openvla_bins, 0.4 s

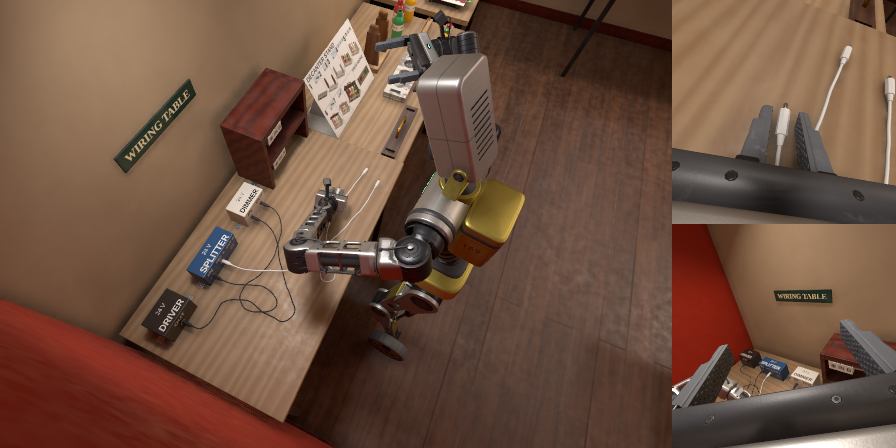R 127 -406 944, -98 21 -4, -21 -87 44, 110. L 5 -125 1453, 23 -42 88, 96 25 -13, 25. Base. Camera 1239, 1 -47 -88

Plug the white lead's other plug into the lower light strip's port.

128 128 128 128 128 128 255 128 128 129 128 128 128 0 128 128 128
